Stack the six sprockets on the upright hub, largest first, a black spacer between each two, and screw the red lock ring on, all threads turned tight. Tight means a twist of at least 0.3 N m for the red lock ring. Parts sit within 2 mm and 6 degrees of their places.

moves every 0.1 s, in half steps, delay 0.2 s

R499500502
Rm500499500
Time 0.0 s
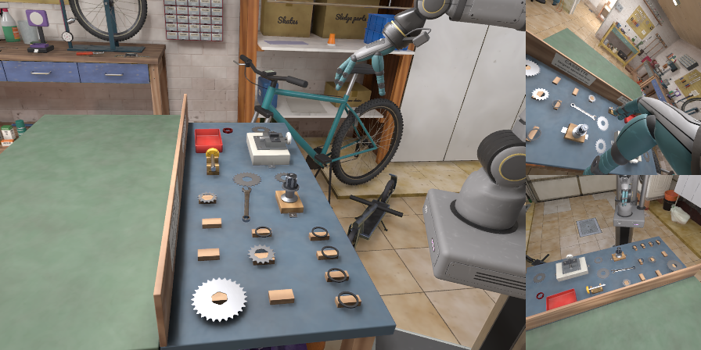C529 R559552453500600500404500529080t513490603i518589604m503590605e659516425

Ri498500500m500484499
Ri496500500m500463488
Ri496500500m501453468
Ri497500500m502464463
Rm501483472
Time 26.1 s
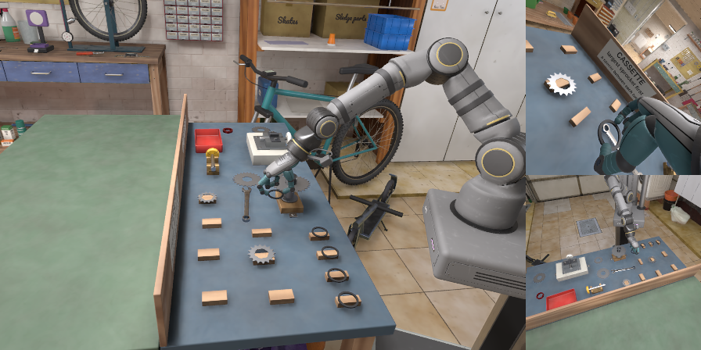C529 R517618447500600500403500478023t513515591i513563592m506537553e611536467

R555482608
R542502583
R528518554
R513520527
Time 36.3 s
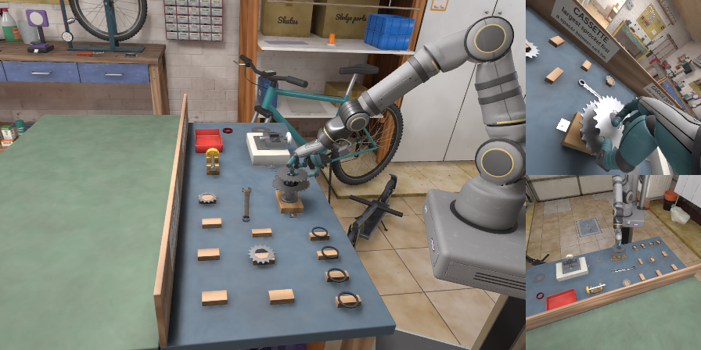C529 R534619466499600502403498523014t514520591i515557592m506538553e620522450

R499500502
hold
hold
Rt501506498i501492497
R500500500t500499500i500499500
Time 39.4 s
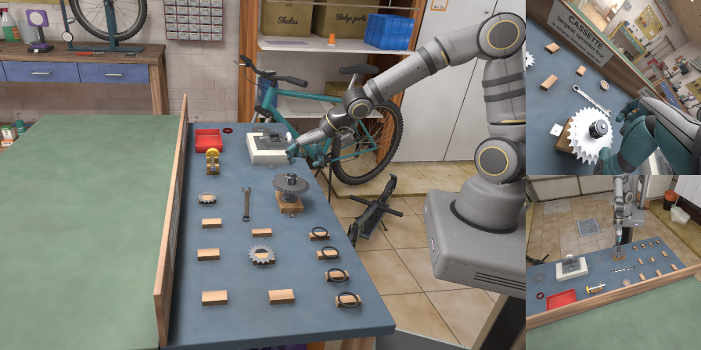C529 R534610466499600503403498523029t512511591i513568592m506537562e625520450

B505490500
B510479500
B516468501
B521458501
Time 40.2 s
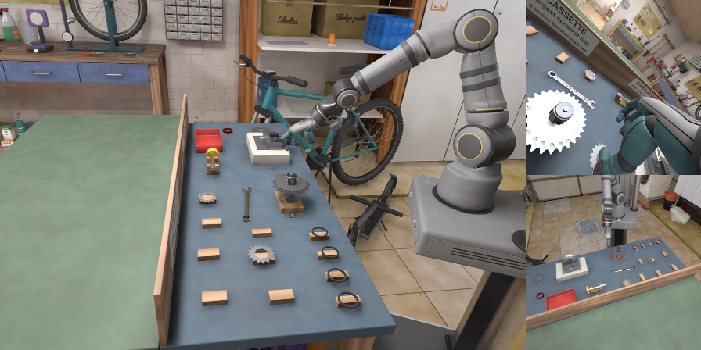C529 R530610491498600503403498523029t512511591i513568592m506537562e621520476

B530440501
B528443500
B526448501
B522455501
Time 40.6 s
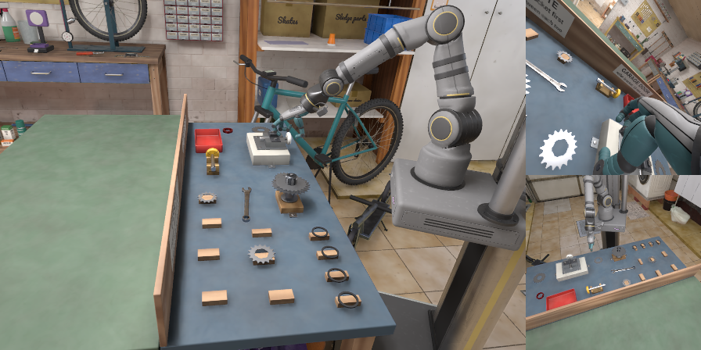C529 R525610519499600503403498522029t512511591i513568592m506537562e616520503

B518464501
B512474500
B507486500
hold
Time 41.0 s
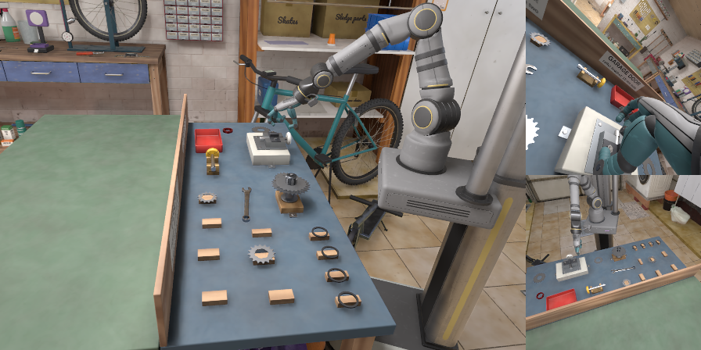C529 R522610536499600502403498522029t512511591i513568592m506537562e613520520

hold
hold
hold
hold
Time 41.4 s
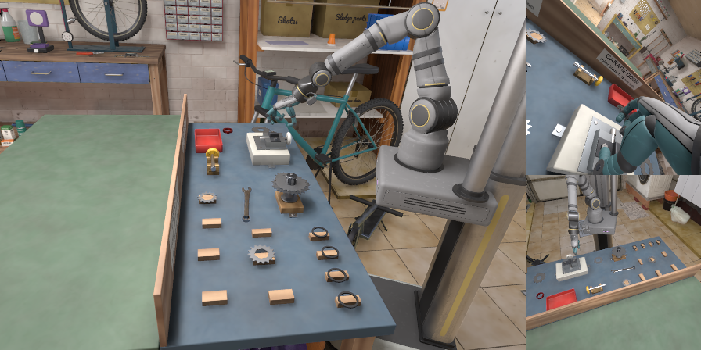C529 R522610537498600503403498522029t512511591i513568592m506537562e613520521

R501490490500498500500
R506482475500494500500
R513478443500488500500
R518482411500480500500
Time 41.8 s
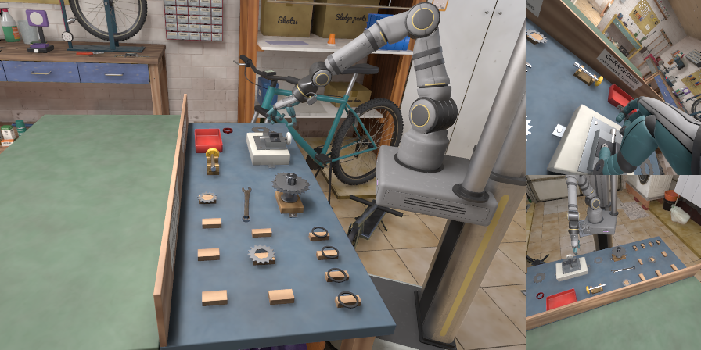C529 R522609536498600503402498521029t512511591i513568592m506537562e614520521

R524490384499472498500
R527498368499466498500
R529504362499462498500
R529508361499458498500
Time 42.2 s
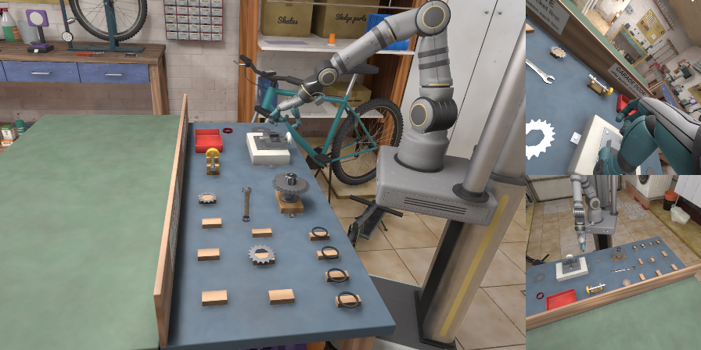C529 R525606520498600502400498509029t512511591i513568592m506537562e618517515

R530512359498456499500
R530516359498454499500
R530518359498452499500
R529520361499450498500
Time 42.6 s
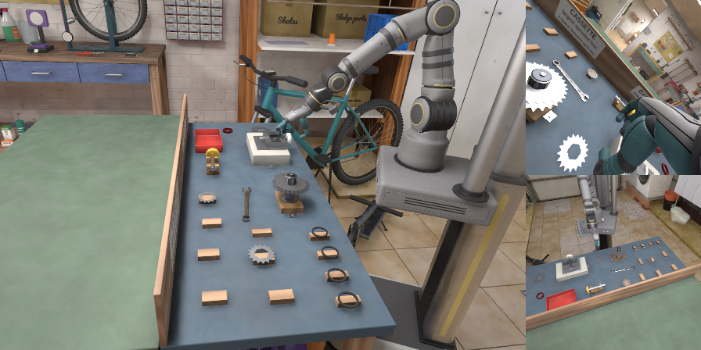C529 R530608498498600502401499487029t512511591i513568592m506537562e620516511

R529522361499450498500
R529526362499450498500
R529530362498450499500
R529534362498452499500
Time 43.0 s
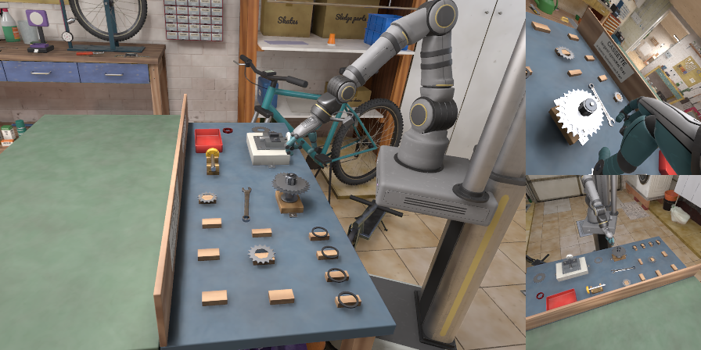C529 R534611477499600502408500461029t512511591i513568592m506537562e616517511

R529538362498454499500
R529542362499454498500
R528550364499456498500
R528560371499458498500
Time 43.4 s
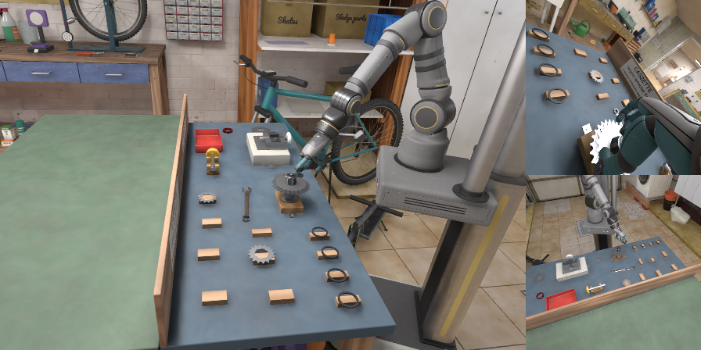C529 R539617456499600501420500440029t512511591i513568592m506537562e607519508

R527572383498464499500
R523580401500468500500
R517576430500476500500
R510566459500484500500
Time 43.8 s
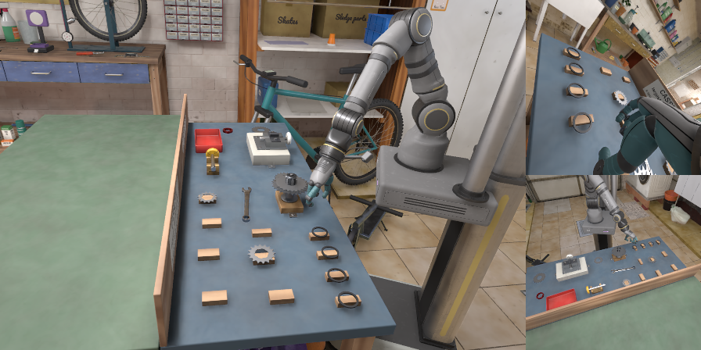C529 R543627437500600500434500425029t512511591i513568592m506537562e596524498

R505544483
hold
R502508501499498502500
hold
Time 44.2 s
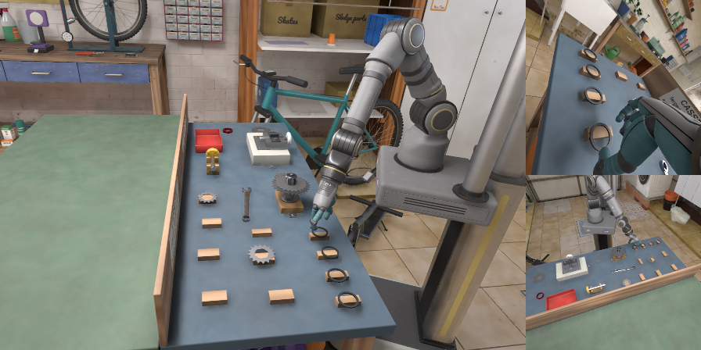C529 R544635432500600500439501420029t512511591i513568592m506537562e591528492

hold
hold
R500508500
R498516499
R498522499
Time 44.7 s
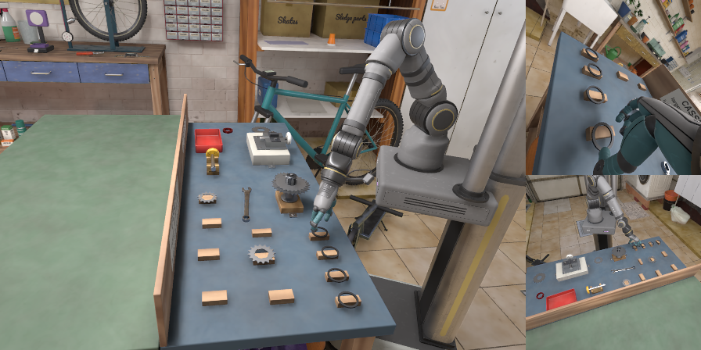C529 R544636432500600500440500420029t512511591i513568592m506537562e591528491

R498522501
R500518500
R499514502
hold
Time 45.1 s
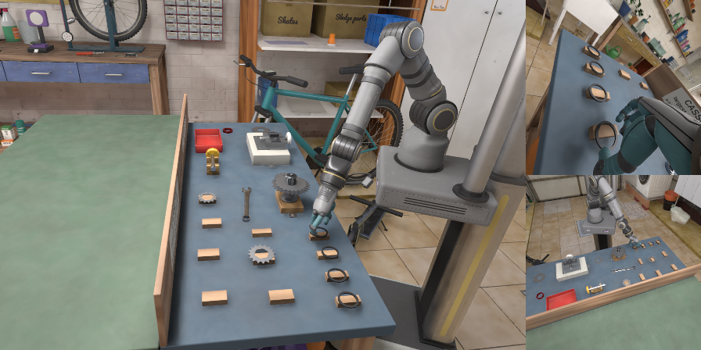C529 R544639431500600500440500420029t512511591i513568592m506537562e589530489

R499504502
hold
hold
hold
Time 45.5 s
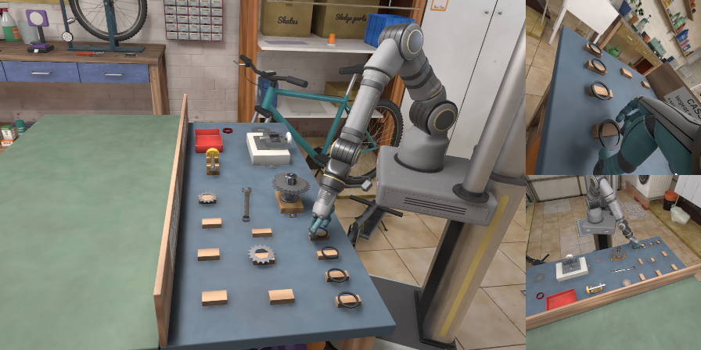C529 R544640431500600500440500420029t512511591i513568592m506537562e589530488

Rt502507500i501494500
Rt502512499i501489500
Rt502509500i501493500
Rt500501499i500499499
Rt500502498i501498498m500500498
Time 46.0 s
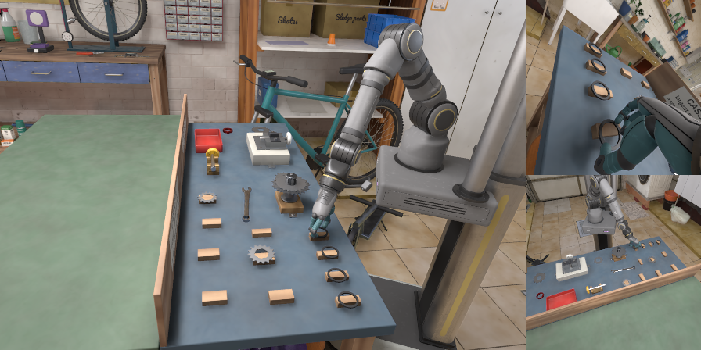C529 R544640431500600500440500420021t514516591i513564592m506537562e589530488

Rt500503498i501497498m500500497
hold
Rt500504499i500496499m500500497
Rt500505499i500495499
